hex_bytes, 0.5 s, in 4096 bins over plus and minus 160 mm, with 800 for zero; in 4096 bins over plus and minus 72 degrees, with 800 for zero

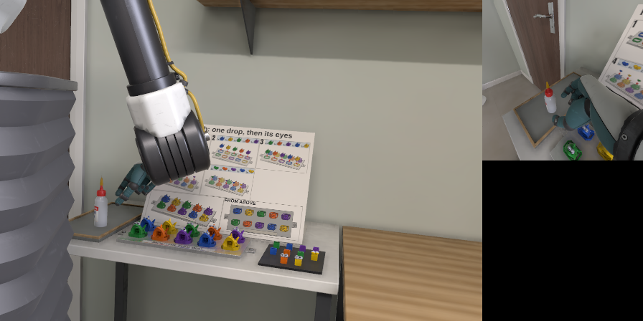R -278 245 1045, -63 77 -7, -27 -12 96, 28, tips 15 17 125, 15 77 126, 6 44 74, -10 40 66, -21 39 59. Base. Camera 336, 1 13 99, 100 -6 0

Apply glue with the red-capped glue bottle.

8898CA83973798D9B4B62800800800800800800800800800800800800800800800800800800
